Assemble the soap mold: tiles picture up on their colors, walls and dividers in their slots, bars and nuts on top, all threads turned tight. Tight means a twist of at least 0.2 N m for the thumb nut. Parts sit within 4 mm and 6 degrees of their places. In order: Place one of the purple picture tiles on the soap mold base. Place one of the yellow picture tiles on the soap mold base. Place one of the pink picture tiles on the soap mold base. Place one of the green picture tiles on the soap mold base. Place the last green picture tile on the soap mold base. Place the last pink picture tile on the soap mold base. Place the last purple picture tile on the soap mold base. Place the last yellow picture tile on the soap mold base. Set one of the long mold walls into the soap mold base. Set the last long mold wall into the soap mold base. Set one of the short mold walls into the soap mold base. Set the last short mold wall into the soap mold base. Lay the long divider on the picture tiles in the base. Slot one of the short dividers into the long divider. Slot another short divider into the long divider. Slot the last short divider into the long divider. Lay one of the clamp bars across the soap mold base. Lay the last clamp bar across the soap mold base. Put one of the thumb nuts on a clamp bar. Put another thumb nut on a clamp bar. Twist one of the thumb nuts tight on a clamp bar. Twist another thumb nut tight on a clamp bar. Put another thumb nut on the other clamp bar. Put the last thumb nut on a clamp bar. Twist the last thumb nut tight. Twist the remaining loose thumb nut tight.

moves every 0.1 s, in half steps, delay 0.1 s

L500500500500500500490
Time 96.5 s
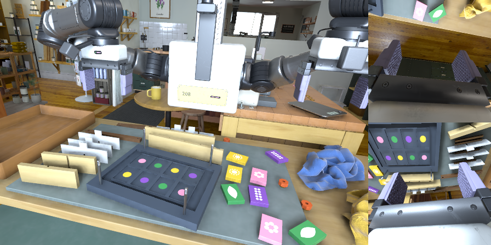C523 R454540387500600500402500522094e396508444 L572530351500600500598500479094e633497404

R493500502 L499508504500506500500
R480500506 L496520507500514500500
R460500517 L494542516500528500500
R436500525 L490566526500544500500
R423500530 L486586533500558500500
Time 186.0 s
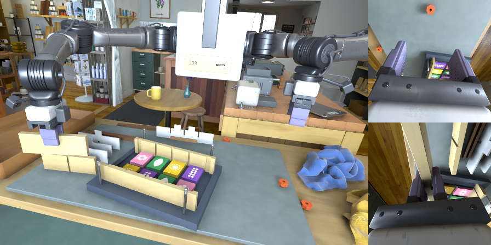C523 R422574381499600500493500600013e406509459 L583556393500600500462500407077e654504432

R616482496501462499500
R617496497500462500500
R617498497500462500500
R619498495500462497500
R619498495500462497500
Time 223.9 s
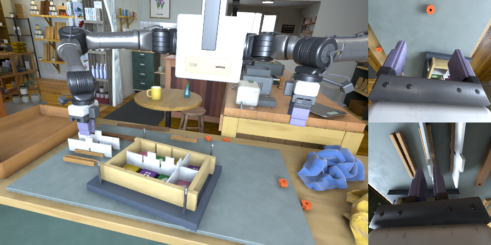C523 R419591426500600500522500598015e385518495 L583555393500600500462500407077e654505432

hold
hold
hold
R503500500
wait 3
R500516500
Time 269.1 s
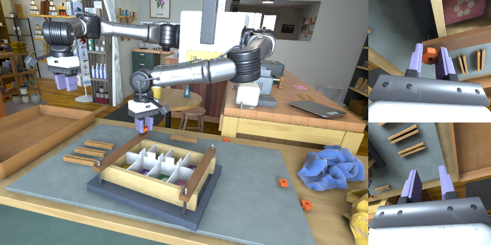C523 R400555440500600500407500538034e392503521 L469587430500600500425500434027e549523424

L500504500
hold
hold
L500500500
hold
hold
hold
L500500500500500500510
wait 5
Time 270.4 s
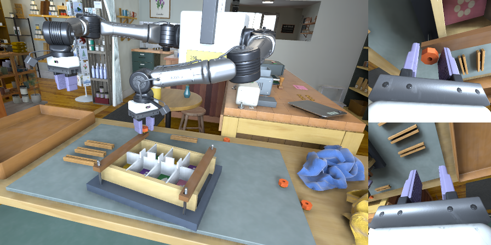C523 R400555440500600500407500538034e392503521 L469587430500600500425500434037e549523424

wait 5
L501500501
hold
hold
hold
L500484500
L503468500
L517450499
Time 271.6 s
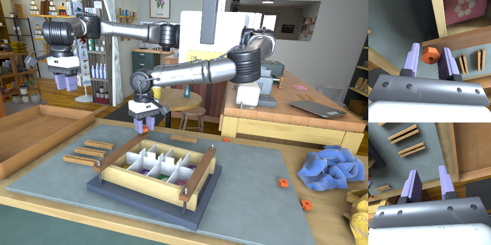C523 R400555440500600500407500538034e392503521 L469585430500600500425500434037e549522424

L537444501
L565458500
L584478501e578478472
L574492503500500500500
L548496504
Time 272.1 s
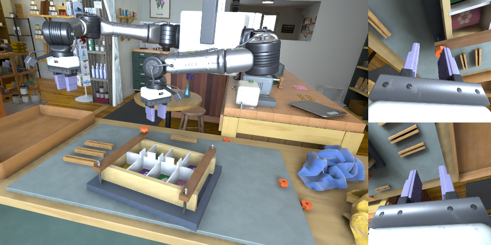C523 R400555440500600500407500538034e392503521 L485575430500600500425500434037e566515417

L521500503
L506502500
hold
hold
L500500500 B501500499
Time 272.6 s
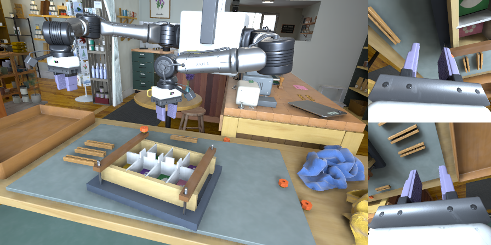C523 R400555440500600500407500538034e392503521 L489575431500600500425500434037e568515417

B509501493
B523504483
B538507472
B548510464
B552512462
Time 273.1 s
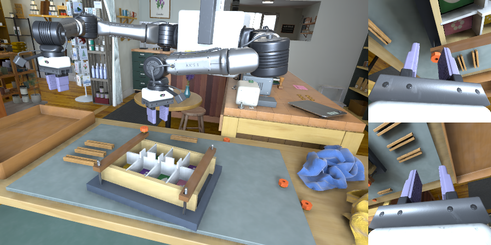C523 R389555437500600500411500545034e388503518 L477575420500600500420500440037e556515400

B548512464
B539511470
B524508481
B509503493
hold
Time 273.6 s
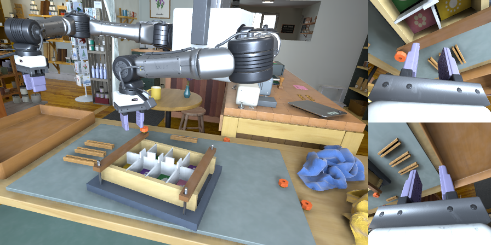C523 R378555432500600500415500553034e383503514 L464574407500600500415500447037e540515381

hold
hold
hold
hold
L503500500500500500503
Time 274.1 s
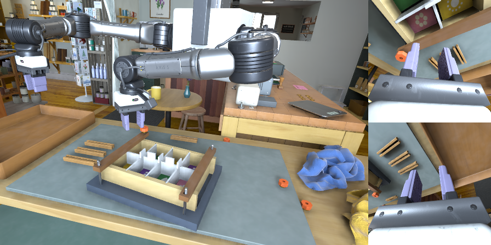C523 R378555433500600500415500553034e384503514 L464575409500600500415500447037e540515381

L513500498500496500500
L530502495500490500500
L558506491500482500500
L583508490500474500500
L603508486500468500500
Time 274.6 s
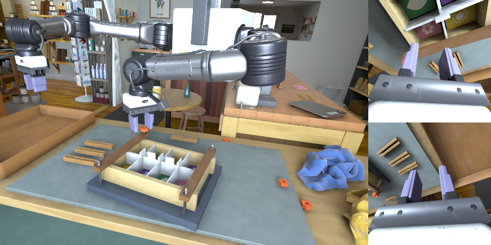C523 R378555433500600500415500553034e383503514 L476575407500600500423500436040e551516377

L611508483500464500500e605496480
L615508481501464499500
L617508483501464499500
L618510484501462499500
L617510483500462500500
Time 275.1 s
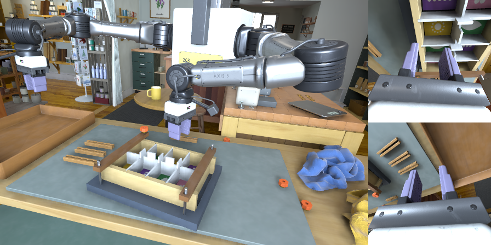C523 R378555433500600500415500553034e383503514 L508578402500600500449500414040e583516375

L614510483500464500500
L614510483501464499500
L615508484500464497500e623492541
L615508484499464499500e624488552
L617508483500464500500e624490566
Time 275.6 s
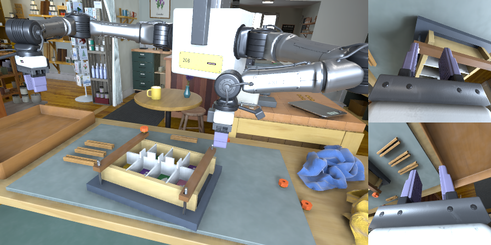C523 R378555433500600500415500553034e383503514 L540580398499600500482499402040e618515385

L617510483501462499500
L615514484501462499500
L614522483500464500500
L611542483500466500500
L607564485499466499500
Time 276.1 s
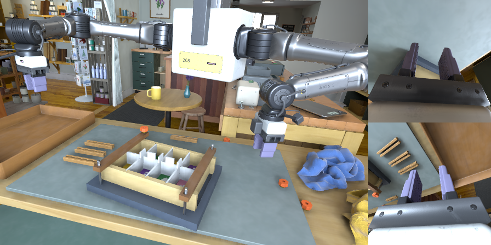C523 R378555433500600500415500553034e383503514 L572586393499600500517500401040e647513408

L586576487499472499500
L560576491500480500500
L532560495500490500500
L513538498
L503518500
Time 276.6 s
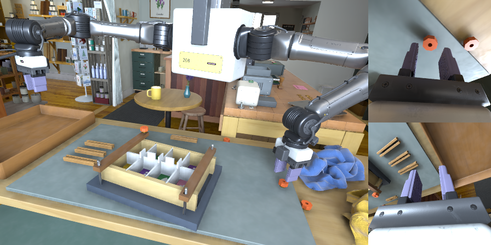C523 R378555433500600500415500553034e383503514 L586604391500600500533500405040e652514414

L500506500
hold
hold
L500512500500498500500
L500524500
L500528500
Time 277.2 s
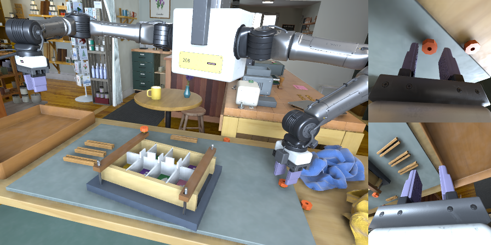C523 R378555433500600500415500553034e384503514 L586606391500600500533500406040e650515412

L499524501501500499479
L500516500
L500508500
hold
L500500500
